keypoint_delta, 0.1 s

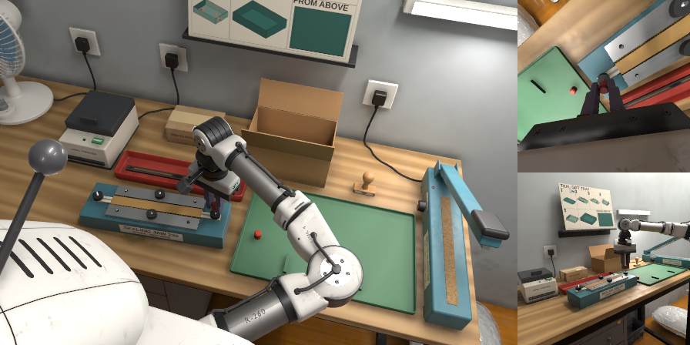R -65 838 652, -1 100 -1, -86 0 51, 17. Base. Camera 945, 4 74 67, 100 -5 0

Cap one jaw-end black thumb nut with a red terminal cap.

R500503500494500503506500497 B500500500
